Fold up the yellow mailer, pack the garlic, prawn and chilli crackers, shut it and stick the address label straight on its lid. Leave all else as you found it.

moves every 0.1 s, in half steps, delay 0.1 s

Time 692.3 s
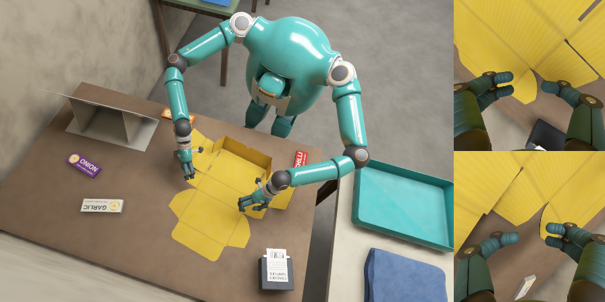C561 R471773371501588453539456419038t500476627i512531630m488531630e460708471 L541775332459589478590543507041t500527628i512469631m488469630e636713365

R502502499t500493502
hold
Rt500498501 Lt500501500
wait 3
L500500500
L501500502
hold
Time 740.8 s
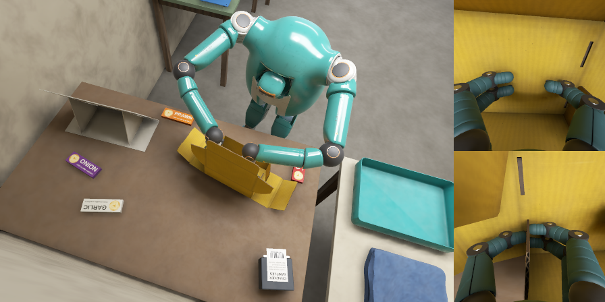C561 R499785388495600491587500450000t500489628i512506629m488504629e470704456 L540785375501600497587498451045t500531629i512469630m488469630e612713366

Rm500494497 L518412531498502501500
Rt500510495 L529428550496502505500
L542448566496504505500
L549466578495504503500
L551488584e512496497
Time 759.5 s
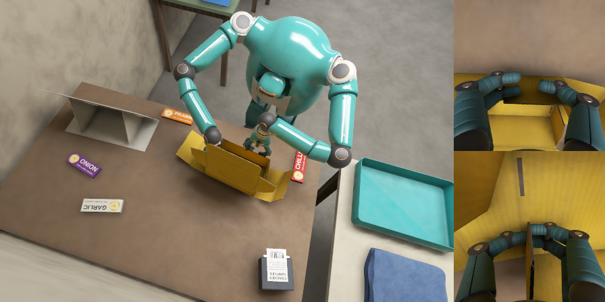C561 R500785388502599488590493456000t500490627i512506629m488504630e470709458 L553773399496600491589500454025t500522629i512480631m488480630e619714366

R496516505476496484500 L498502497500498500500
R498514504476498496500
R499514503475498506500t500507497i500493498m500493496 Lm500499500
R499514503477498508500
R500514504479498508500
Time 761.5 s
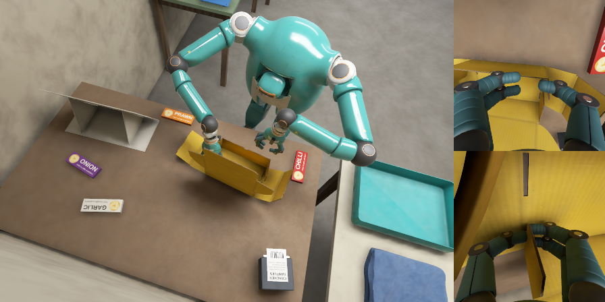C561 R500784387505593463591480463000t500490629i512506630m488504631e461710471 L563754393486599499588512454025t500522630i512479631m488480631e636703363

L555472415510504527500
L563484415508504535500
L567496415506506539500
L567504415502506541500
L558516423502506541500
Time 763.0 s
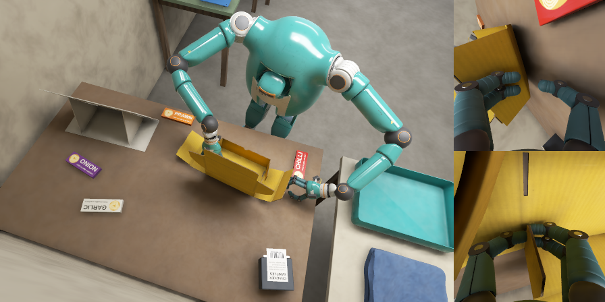C561 R500784387505593463591481463000t500490629i512506630m488504631e461710471 L585775356417550524535581453025t500522630i512479631m488480631e684713387

hold
L500498500
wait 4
L500500500
hold
hold
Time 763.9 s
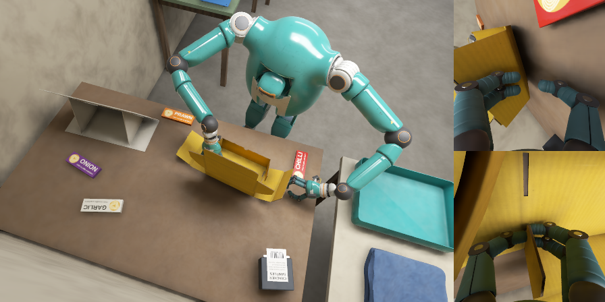C561 R500784387505593463591481463000t500490629i512506630m488504631e461710471 L585775357417551524536580453025t500522630i512479631m488480631e684713387

L489500505502502503500
L478498509503502505500
L468496513504502507500
L461494517505504508500
L461490520506506513500m500500499
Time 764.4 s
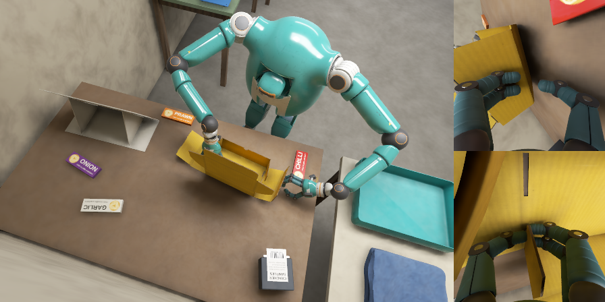C561 R500784387505593463591481463000t500490629i512506630m488504631e461710471 L580775359415546526532583454025t500522630i512480631m488480631e682716387

L462484519507506515500e485538507
L464480518507504512500
L464480518505502508500
L461480517
L460482518
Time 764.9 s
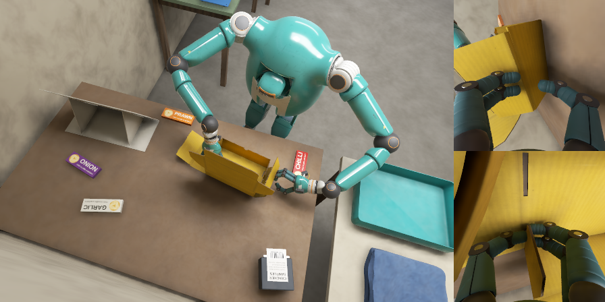C561 R500784387505593463591481463000t500490629i512506630m488504631e461710471 L570769364412536532521588458025t500522630i512479630m488480630e679723387

L461484520
L461486520499500498500
L467490516498498497500
L478494509497498495500
R499520503 L489498505
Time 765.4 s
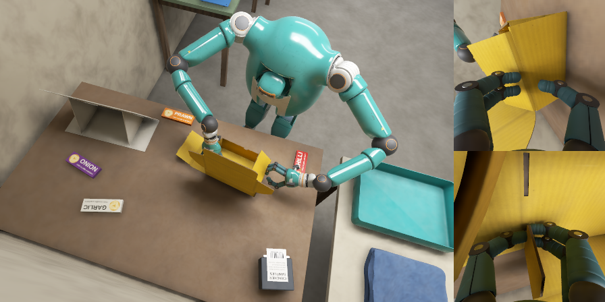C561 R500784388505593463591480463000t500490629i512506630m488504631e461710471 L561766369413538531523587457024t500522630i512480630m488480630e675723385

hold
Li500497502
Li500497503
Li500496503
hold
L497502502499498498500i500495504
L492508503492494484500
L489514505485490469500i500494504e489424460
L487514506483488466500
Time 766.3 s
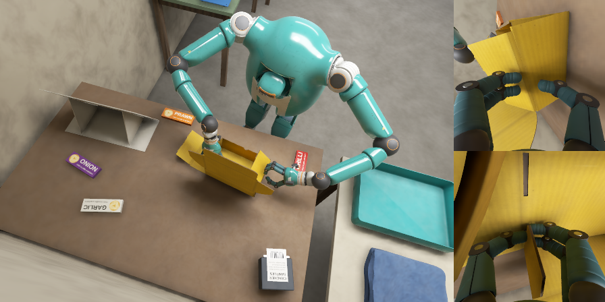C561 R500784387505593463591480463000t500490629i512506630m488504631e461710471 L560766369415544528529584455024t500521630i512481629m488480630e675719382

L486518509483486466500
L486520509483488466500
L486524509485488465500i500494509
L486530509484488463500i500494511
L488534507481486462500i500493512
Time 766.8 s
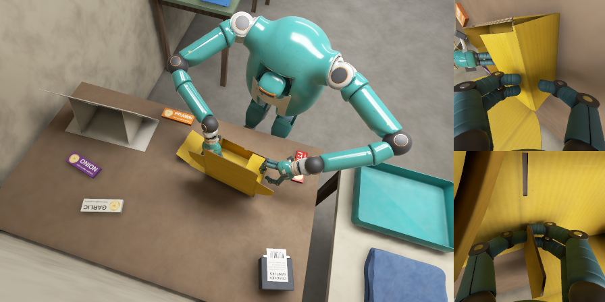C561 R500784388505593463591481463000t500490629i512506630m488504631e461710471 L558768370431571510557563448024t500521630i512481624m488480630e667698372

L489540505475484461500i500491514
L490546504473482460500i500489516
L492552503472482463500i500486518
L494560499470480464500i500482520m500499501
R498504497500500500500 L497502495503500501500i500479522m500498503
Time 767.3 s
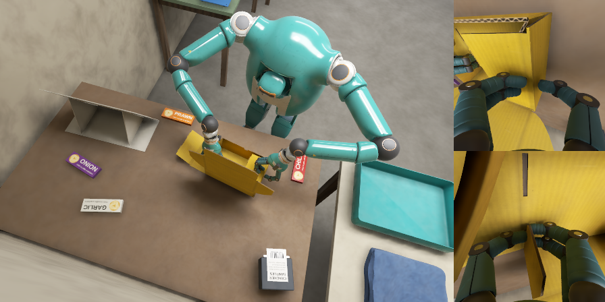C561 R500784388505593463591481463000t500490629i512506630m488504631e462710471 L556768370456588486579531446019t500521630i512490618m488481628e654700366

L501502494511506510500i500476524m500497504
Li500477517
L498520501i500483510
hold
Lm500500499
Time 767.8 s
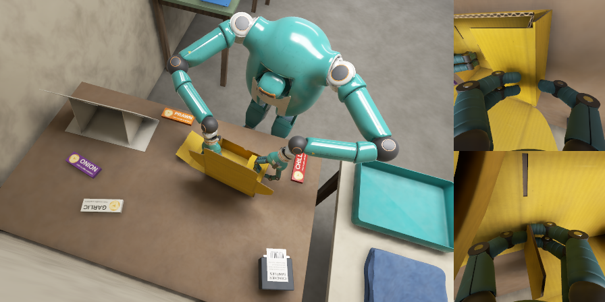C561 R500784388505593464591481462000t500490629i512506630m488504631e461710470 L556766369455588486579531447025t500521629i512479631m488479631e654699366

Li500489507
Li500493505
Li500496504
Li500498503
Li500501503
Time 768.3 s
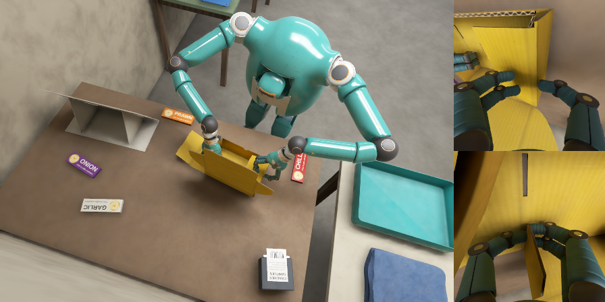C561 R500784387505593464591481462000t500490629i512506630m488504631e461710471 L556766369455588486578531447029t500522629i512471634m488479630e654699366

Li500503502
R499502498 Li500504501
Li500506501
Lt500501500i500499502
Lt500494497i500501500m500506498
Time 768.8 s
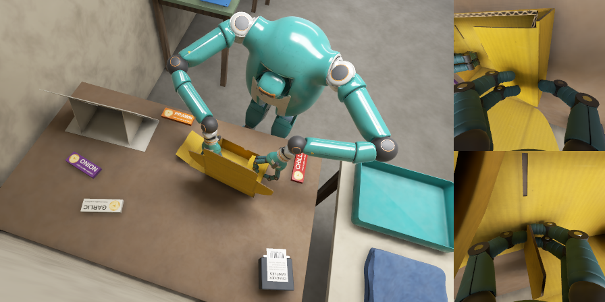C561 R500784387505593464591481462000t500490629i512506630m488504631e461710471 L555766369455588486578531447029t500522629i512471634m488479630e654699366

Lt500487493i500508497m500512495
Lt500483490i500513496m500514493
Lm500510495
Lt500485492i500515494m500505499
Lt500487493i500514493m500501501
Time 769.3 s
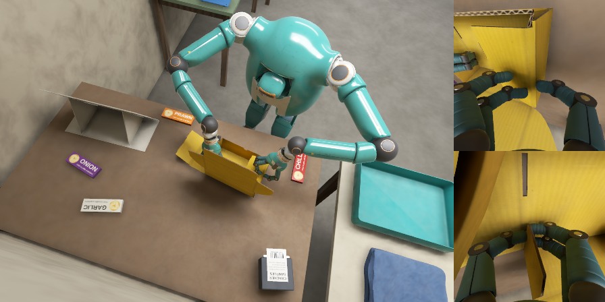C561 R500784387505593464591481462000t500490629i512506630m488504631e461710471 L556767369455588485579531447020t500518628i512468632m488492624e654700366

Lt500489494i500513494m500499502
Ri500492495 Lt500494498i500509499m500499503
R502506499 L500512504503502501500t500496499i500507500m500497502
R500512500492500503500 L502510503508506509500t500502501i500504501m500492503
R501516502488500503500 L505508504515510516500t500512503i500500501m500483504
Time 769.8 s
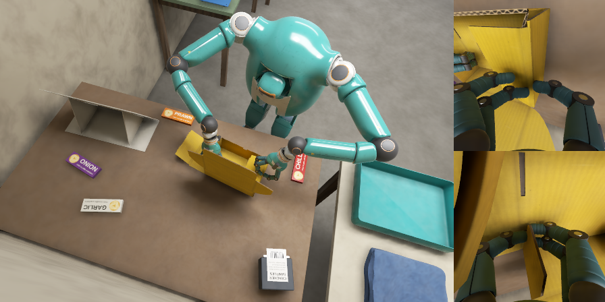C561 R500784387505593464591481462000t500490629i512506630m488504631e461710471 L556767369455588486579532447014t500514627i512472629m488493626e655699367

R501520502489500505500 L506506506519510523500t500516503i500498501m500484503
L506502501520512528500t500515503i500496502m500484502
L506500498518512531500t500508501
R499520503 L505500497517512534500t500503500i500497502
L505500497516510533500t500503502i500500501m500502500
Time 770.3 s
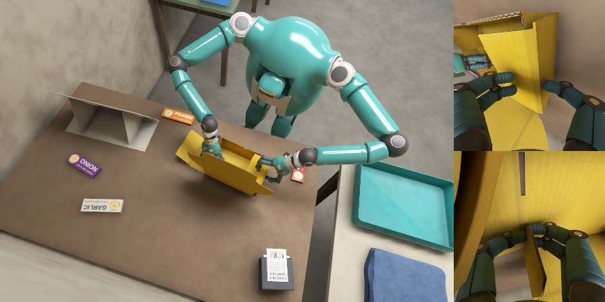C561 R500784387505593462591480463000t500490629i512506630m488504631e461710471 L557767371436576506563557447042t500530630i512470630m488472630e665698371

L504502495515510531500t500500502i500504499m500505499e533548526
L506504494515512531500
L508504497516512533500t500497499m500504499
L506502498515510531500t500497498
L506502498512510526500t500498498i500502500m500502500
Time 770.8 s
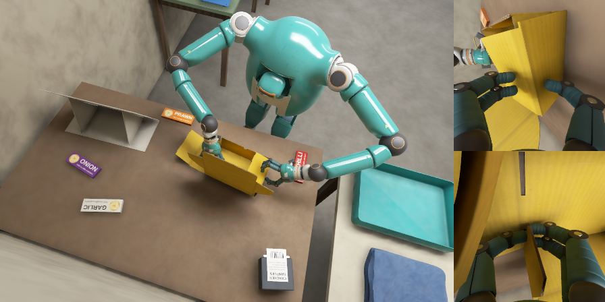C561 R500784387505592462591480463000t500490629i512506630m488504631e461710471 L558767371418551524537580453040t500531631i512473630m488476630e673711378

Lt500497498i500504500m500504500
hold
hold
hold
L498502501501500502500m500501501
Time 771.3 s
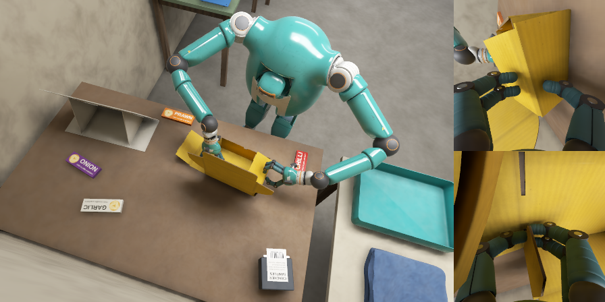C561 R500784387505592462591480463000t500490629i512506630m488504631e461710471 L559766371413540530525586456034t500529629i512475630m488480629e675720383

hold
L500500500500500500500t500500501
L499500498
R499522503 L496496500
R499524503 L493486504501498502500t500500499i500499500
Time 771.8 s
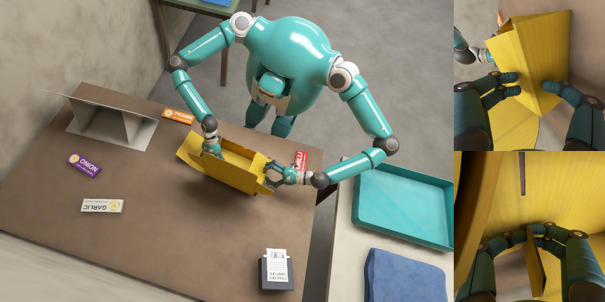C561 R500784387505592462591480463000t500490629i512506629m488504631e461710471 L559766371413540530524587456033t500528629i512476630m488481630e675720383

R499526503 L494482506t500501499i500498500m500498500
L498490504501498502500t500503500i500496500m500496500
L494498502498496494500t500504500i500495500m500495500
L489502502492494479500t500505500m500491500
L488500503486490471500i500497500
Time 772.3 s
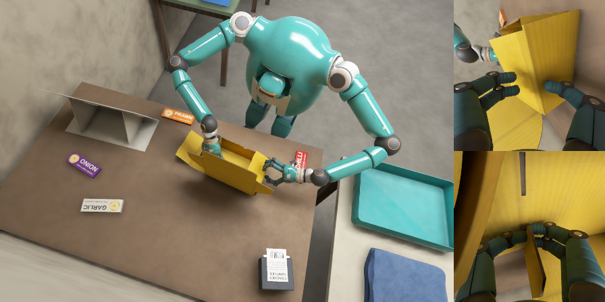C561 R500784387505593463591480464000t500490629i512506630m488504631e461710471 L558764372414543527529585456040t500532629i512472630m488477630e674714380

L488502503485488469500t500502502
L490504504486490471500
L492506503487492473500m500499500e460426466
L492506503489492471500m500499500e460452474
L491506501489490471500t500499500e465482482
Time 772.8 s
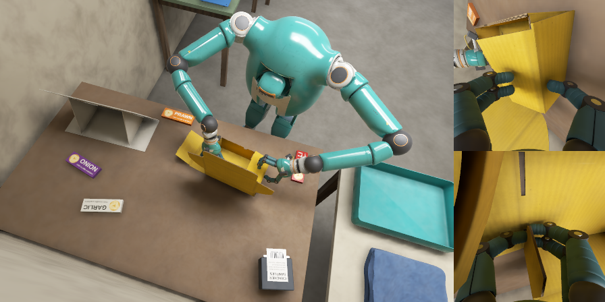C561 R500784387505593463591480463000t500490629i512506630m488504631e461710471 L556765372426566513552569449048t500535630i512470630m488470631e667696372

L491510501487488473500i500499501e467502485
L491512501487488473500t500498500i500500501
L493514500487490473500t500496499i500502500m500502499
L492512498487490473500t500496499i500503499m500503499
L493510497489492479500
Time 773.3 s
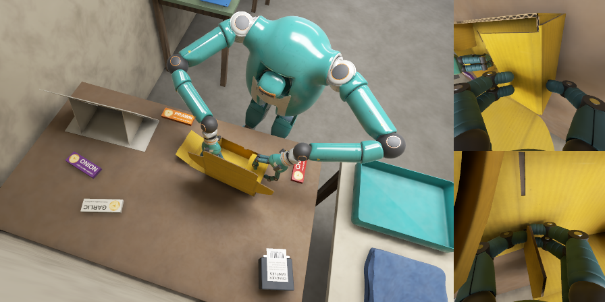C561 R500784387505593463591480463000t500490629i512506630m488504631e462710471 L554768372447585496574544449045t500533630i512470630m488470630e655696366

L496506498495496489500m500502500
L497504499t500496499i500503500m500503500
hold
Lt500497499
Lt500498500m500500501
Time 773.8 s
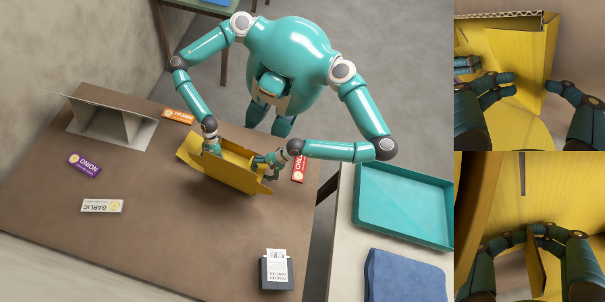C561 R500784387505593463591480463000t500490629i512506630m488504631e461710471 L554769372454588491578536449041t500531629i512472630m488474630e652696365

Li500501501
L497504499497500495500t500497499i500502500m500501500
L497512499493496485500
L497518499489492479500t500496499i500504499m500502499
L499522498484490479500t500496500
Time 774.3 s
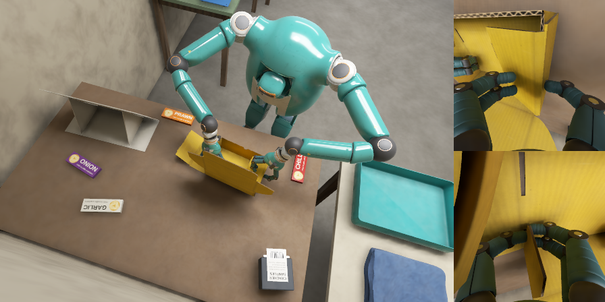C561 R500784387505593463591480463000t500490629i512506630m488504631e461710471 L554770371458590488581531450039t500530629i512473630m488475630e649697365

L501524497481492481500m500502500
L502524496482492483500
L504522495483492485500t500498500i500502500m500502500
L504522495481492488500t500497500i500503500m500502500
L502522496483494492500i500504500m500502500
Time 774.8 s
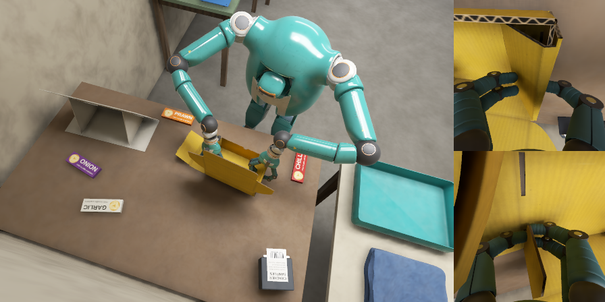C561 R500784387505593463591480463000t500490629i512506630m488504631e462710471 L555775370475592471588509453033t500527629i512476629m488477630e638702363

L501520497486496497500t500496499m500503500
L501516497490498499500t500496498i500504500m500503499
Lt500495498i500504499m500503499
Li500505499m500503499
Lt500495499i500505499m500503499
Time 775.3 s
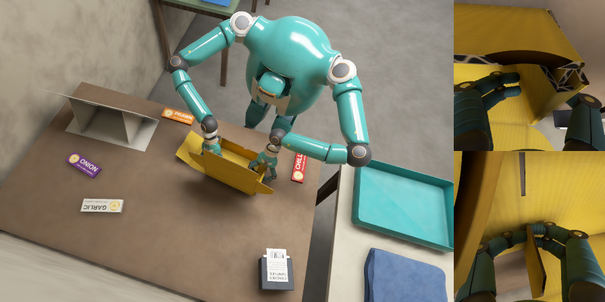C561 R500784387505593463591480463000t500490629i512506630m488504631e462710471 L556779369479589460590501456026t500523628i512479629m488481629e633706363

Lt500495499i500506499m500504499
Lt500494499i500506499
L498502501t500493498i500507498m500504499
L501504502494500502500t500493498i500507498m500504500
L502504503489500505500t500492498i500507498e497506499
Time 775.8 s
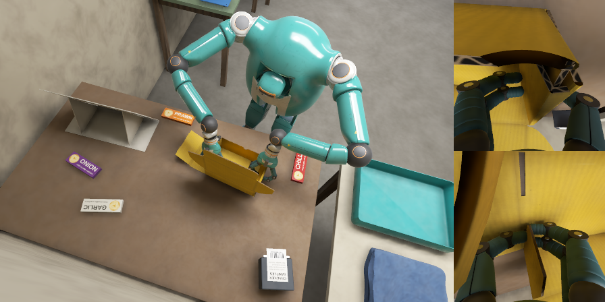C561 R500784387505593463591480463000t500490629i512506630m488504631e462710471 L556779369480589459590501456019t500520628i512483629m488485628e634706363

L503506505487500506500t500492498i500507497m500504499
L503508505487500506500t500491497i500507497m500505498
L506510506487500506500t500491497i500508497m500506498
L507510507487500506500t500490496
Lt500490496i500509497m500507497
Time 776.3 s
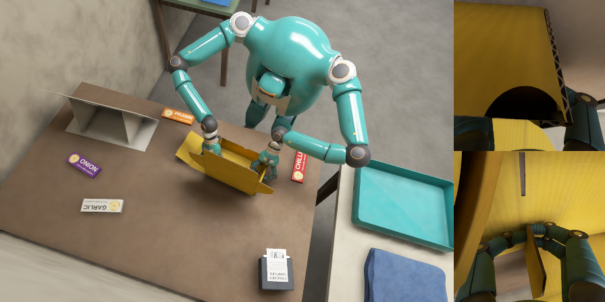C561 R500784387505593463591480463000t500490629i512506630m488504631e461710471 L557779369475582449590501456014t500518628i512485629m488487629e634708364

Lt500489495i500510497m500508496
Lm500508495
L504512502
L504518502t500488494i500510496m500509494
L503522505i500510496
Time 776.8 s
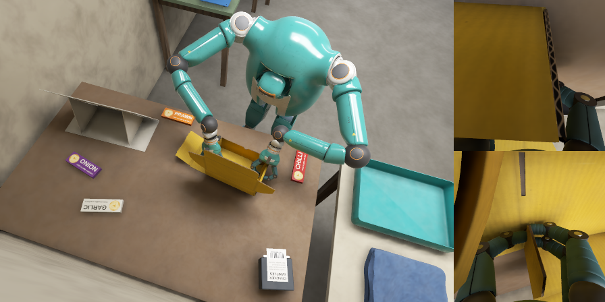C561 R500784387506593463591480464000t500490629i512506630m488504631e461710471 L557779369473580446590501456013t500517628i512486629m488488629e634709364

L503528505501500497500t500487494i500511496m500510494
L503532505500498496500t500486493i500511496m500509496
L502530503498496494500t500487493
L502526503500496493500i500509497m500508498
Lt500488494i500508497m500507498
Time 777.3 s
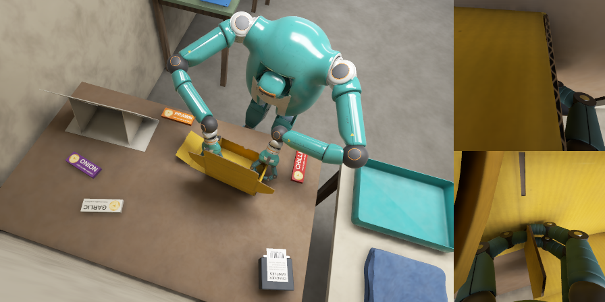C561 R500784387506593463591480463000t500490629i512506630m488504631e461710471 L557780369475579445591499458010t500516628i512488628m488489627e633711365

Lt500489495i500508497
L502524503499500498500m500507498
Lt500490495i500507497m500506498
hold
Lt500491496i500507498
L502522503t500493497i500505499m500504499
L501518502t500498500i500502500m500501500
L501512502498502501500t500501500i500499500m500499500
L501508502t500502500i500498500m500498500
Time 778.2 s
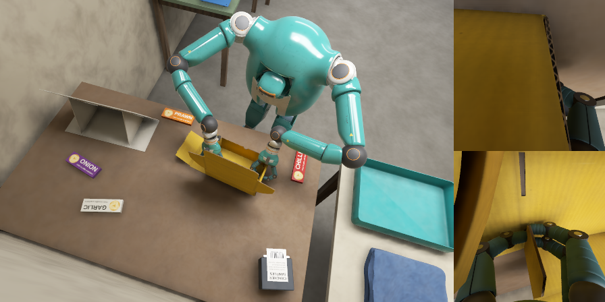C561 R500784387506593463591480463000t500490629i512506630m488504631e461710471 L557781370477581445591498458010t500516628i512488629m488489628e632711364

L501502502499502503500t500503500i500496500m500496500
L500498500499502503500t500504500i500495500m500494500
L500488500499502503500t500507502i500493501m500492501
L500464500507502500500t500504501i500494501m500493502
L499442498516500495500
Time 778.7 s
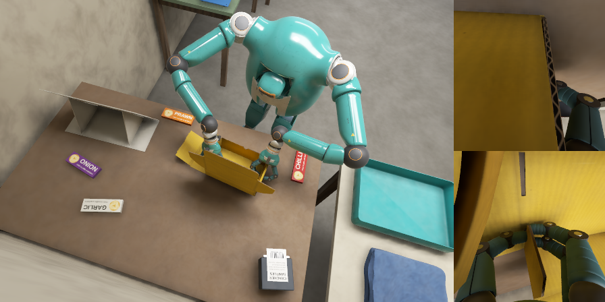C561 R500784387506593463591480464000t500490629i512506630m488504631e461710471 L558780370475581447590500456022t500522629i512482629m488483629e634710364

L494428499521500489500e500432488
L485430502526500486500e486432490
L461450510534500483500m500499500
L441476519540500482500
L427500523542500480500
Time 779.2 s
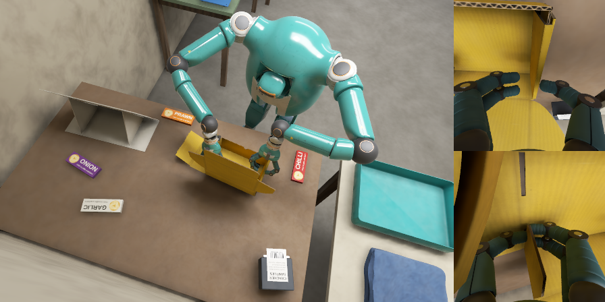C561 R500784387505593463591480464000t500490629i512506630m488504631e461710471 L554763371483593466590500456028t500524629i512478630m488478630e631695362

L427516523540500482500
L445526518531500485500
L464526511518500491500
L483518503510500496500
hold
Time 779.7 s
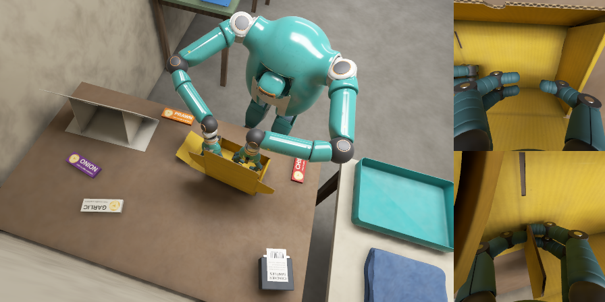C561 R500784387505593463591480463000t500490629i512506630m488504631e461710471 L539766378498600496590500456028t500524629i512478630m488478630e612699363

L499504498
hold
hold
hold
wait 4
R495522503490504514500 L499522498
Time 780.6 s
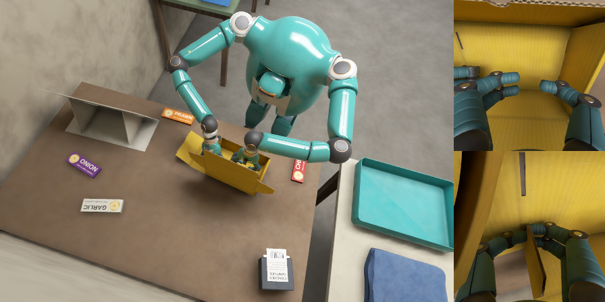C561 R500784387505593463591480463000t500490629i512506630m488504631e461710471 L538767378498600498590501456028t500524629i512478630m488478630e612699364

R495522503493504523500 L500544500
R498522501495506527500 L503566501500498500500
R502520499495510527500 L502574499
R503522498498512527500 L502564499
R504522500498512527500 L500544500
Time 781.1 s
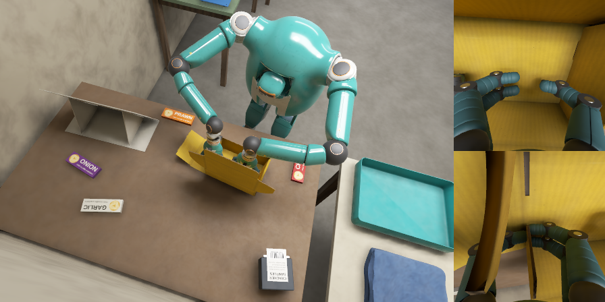C561 R499784388491594468592495460000t500490629i512505629m488504631e465709465 L538782378498600498590501457028t500523629i512478630m488478630e611708365

R504520500498510523500 L502538499
R503520501498508515500 L502534499
R501516502 L502524499i500499501
R501516502497502507500i500494499 Lt500500502m500499501
Li500498503
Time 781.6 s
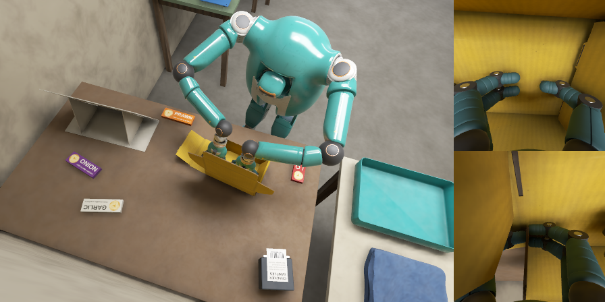C561 R500784387478593471589507455000t500489628i512505628m488504630e469710461 L538787378498600497590500457028t500524628i512479629m488478629e610710366

R499516503 Lt500500503
Li500497503m500498502
Lt500500504i500497504
Rt500507497i500496500m500496497
R499510503t500502499i500498500m500498499 Lt500500504i500496504m500498502
R499504503t500499500i500501500m500501500 Lt500500504i500496504m500498502
R498502501t500498500i500502500m500502500
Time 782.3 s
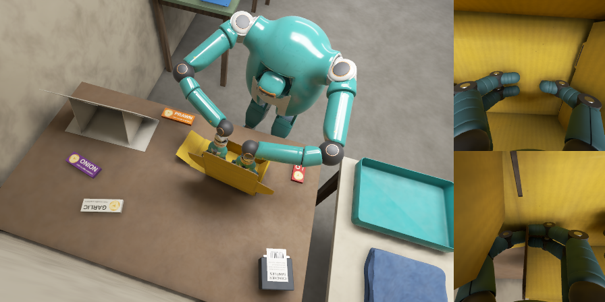C561 R500784387477593470589507455000t500489629i512505628m488504630e469710461 L538786378498600497590500457028t500523628i512479629m488478630e610710366

R500498500t500497500i500503500m500504500 Li500496504m500498502
R500494500t500496500i500504500m500505500 Lt500501504i500496504m500498502
R499490498t500488500i500513501m500516500
R497472499501500497500t500481501i500520502m500519500 Lt500501504i500495504m500498502
R494450502501498494500t500481507i500527511m500528509 Li500495504
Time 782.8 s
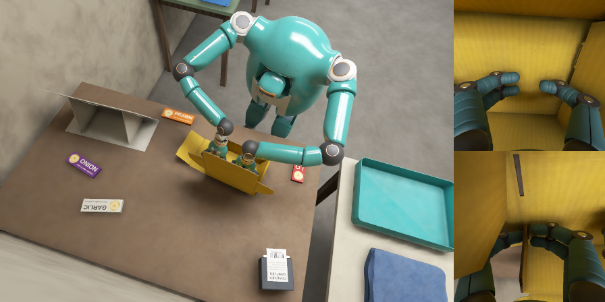C561 R500783388477592470589508455011t500482629i512511628m488511631e468710461 L538786378498600497590500457028t500523629i512478630m488478631e610710366

R490432504501496487500t500477515i500525516m500525515 Li500495505
R488424507501494478500t500475514i500525514m500526513e465452534 Lt500502504
R479428516500492474500t500478508i500522507m500522507 Li500494505e500506500
R471436525499490472500i500515502m500515502 Lm500497502
R461450539495492473500i500508501
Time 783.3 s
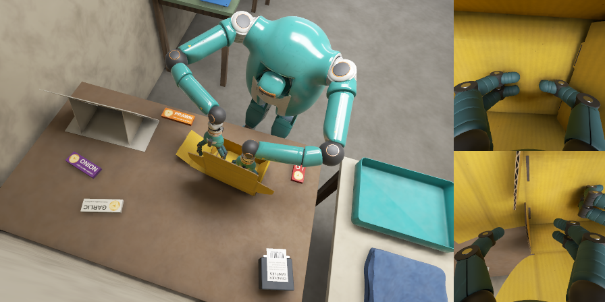C561 R497763391494595469591492460092t500444645i512553646m488553647e458697472 L538786378498600497590500457027t500523629i512478630m488478631e610709366

R452458547491492475500 Lt500503504
R449468551491492478500 Li500493504m500497501
R453472546492494479500
R465482534495496484500
R477490519496498490500
